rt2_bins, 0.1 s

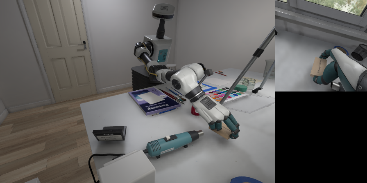R 819 -266 793, 16 39 -91, 98 -14 11, 66, tips 15 6 124, 24 87 125, 6 88 125, -10 43 55, -22 42 50. Camera 1019 -703 1108, -82 42 -39, 47 88 -4

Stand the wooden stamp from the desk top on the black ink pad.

0 123 124 141 128 129 121 119 128 128 128 128 128 128 128 128 128 128 128 128 128 128 128
